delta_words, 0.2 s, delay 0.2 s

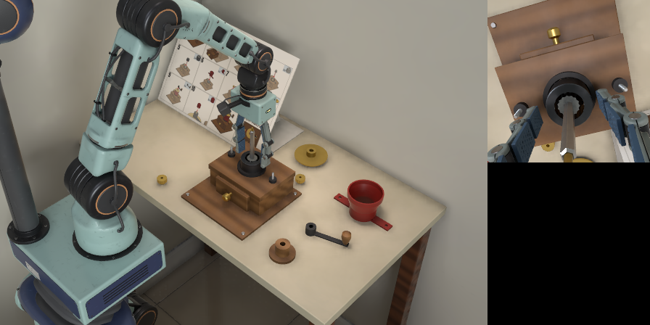R 26 1113 1317, 1 100 0, -73 1 69, 72. Base. Camera 1240, 0 66 75, 100 0 0

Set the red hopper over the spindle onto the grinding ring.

R right 68 up 28 away 3 tipleft 1 open 34
